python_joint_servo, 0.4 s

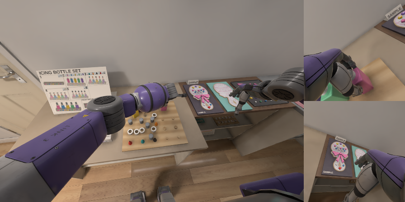R joints 110 104 -111 127 50 -64 62, 332 -450 1062, 0 0 -100, 88 -48 0, 96, tips 15 -12 123, 21 106 124, 4 106 125, -13 107 122. L joints 72 -14 -93 48 31 -63 77, 520 -166 906, 0 0 -100, -100 3 0, 43, tips 15 -17 124, 24 -75 126, 6 -75 125, -10 -40 66. Torso joints 537. Base. Camera 84 -12 1430, 65 -10 -75, -15 -99 0
right.servo_j([1.912, 1.816, -1.932, 2.214, 0.875, -1.111, 1.078])
right.gripper.move(0.096)
right.move_thumb(0.015, -0.012, 0.123)
right.move_index(0.021, 0.106, 0.124)
right.move_middle(0.004, 0.106, 0.125)
right.move_ring(-0.013, 0.107, 0.122)
left.servo_j([1.256, -0.239, -1.615, 0.834, 0.548, -1.101, 1.337])
left.gripper.move(0.043)
left.move_thumb(0.015, -0.017, 0.124)
left.move_index(0.024, -0.075, 0.126)
left.move_middle(0.006, -0.075, 0.125)
left.move_ring(-0.010, -0.040, 0.066)
torso.move(0.537)
base.move(0.000, 0.000, 0.000)

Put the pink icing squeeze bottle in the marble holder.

left.gripper.move(0.023)
left.move_thumb(0.017, -0.034, 0.121)
left.move_index(0.023, -0.065, 0.123)
left.move_middle(0.006, -0.066, 0.123)
left.move_ring(-0.010, -0.040, 0.064)
